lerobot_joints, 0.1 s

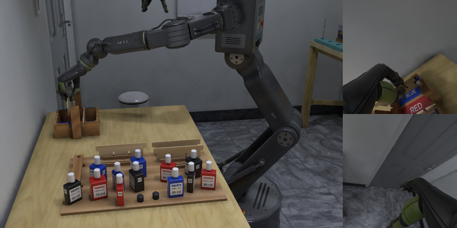R joints 116 10 -80 100 -100 100 -91, 424 52 386, 0 0 -100, 100 0 0, 96, tips 15 -12 123, 21 106 124, 4 106 125, -13 107 122, -28 104 102. L joints 78 76 -89 67 66 -43 36, 524 645 122, 5 8 -100, -84 -53 -8, 0, tips 15 -40 124, 23 -54 125, 6 -54 126, -10 -43 56, -22 -42 51. Torso joints 430. Base. Camera -342 1798 611, 34 -86 -37, -93 -36 0
{"right_j1.pos": 115.8, "right_j2.pos": 10.0, "right_j3.pos": -80.1, "right_j4.pos": 100.3, "right_j5.pos": -99.6, "right_j6.pos": 99.6, "right_j7.pos": -91.4, "right_grip.pos": 100, "right_thumb_x.pos": 15.0, "right_thumb_y.pos": -12.0, "right_thumb_z.pos": 123.1, "right_index_x.pos": 21.1, "right_index_y.pos": 105.7, "right_index_z.pos": 124.2, "right_middle_x.pos": 4.0, "right_middle_y.pos": 106.3, "right_middle_z.pos": 125.3, "right_ring_x.pos": -12.5, "right_ring_y.pos": 106.7, "right_ring_z.pos": 121.6, "right_little_x.pos": -28.1, "right_little_y.pos": 104.4, "right_little_z.pos": 102.2, "left_j1.pos": 77.5, "left_j2.pos": 75.7, "left_j3.pos": -88.9, "left_j4.pos": 67.2, "left_j5.pos": 65.8, "left_j6.pos": -42.7, "left_j7.pos": 36.0, "left_grip.pos": 0, "left_thumb_x.pos": 14.9, "left_thumb_y.pos": -39.8, "left_thumb_z.pos": 124.3, "left_index_x.pos": 23.4, "left_index_y.pos": -54.3, "left_index_z.pos": 125.5, "left_middle_x.pos": 6.4, "left_middle_y.pos": -54.4, "left_middle_z.pos": 125.6, "left_ring_x.pos": -9.9, "left_ring_y.pos": -42.9, "left_ring_z.pos": 56.0, "left_little_x.pos": -21.8, "left_little_y.pos": -41.9, "left_little_z.pos": 51.0, "t1.pos": 430.1, "forward.pos": 0.0, "left.pos": 0.0, "turn_left.pos": 0.0}

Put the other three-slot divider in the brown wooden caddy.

{"right_j1.pos": 115.8, "right_j2.pos": 10.0, "right_j3.pos": -80.1, "right_j4.pos": 100.3, "right_j5.pos": -99.6, "right_j6.pos": 99.6, "right_j7.pos": -91.4, "right_grip.pos": 100, "right_thumb_x.pos": 14.9, "right_thumb_y.pos": -12.0, "right_thumb_z.pos": 123.1, "right_index_x.pos": 21.1, "right_index_y.pos": 105.6, "right_index_z.pos": 124.3, "right_middle_x.pos": 3.9, "right_middle_y.pos": 106.3, "right_middle_z.pos": 125.3, "right_ring_x.pos": -12.6, "right_ring_y.pos": 106.7, "right_ring_z.pos": 121.6, "right_little_x.pos": -28.2, "right_little_y.pos": 104.3, "right_little_z.pos": 102.2, "left_j1.pos": 77.1, "left_j2.pos": 75.7, "left_j3.pos": -89.2, "left_j4.pos": 68.0, "left_j5.pos": 63.8, "left_j6.pos": -42.7, "left_j7.pos": 37.7, "left_grip.pos": 0, "left_thumb_x.pos": 16.0, "left_thumb_y.pos": -50.6, "left_thumb_z.pos": 120.6, "left_index_x.pos": 22.3, "left_index_y.pos": -48.7, "left_index_z.pos": 123.5, "left_middle_x.pos": 5.9, "left_middle_y.pos": -48.8, "left_middle_z.pos": 123.2, "left_ring_x.pos": -10.0, "left_ring_y.pos": -43.1, "left_ring_z.pos": 55.8, "left_little_x.pos": -21.5, "left_little_y.pos": -41.9, "left_little_z.pos": 51.1, "t1.pos": 430.1, "forward.pos": -0.1, "left.pos": 0.0, "turn_left.pos": 0.0}
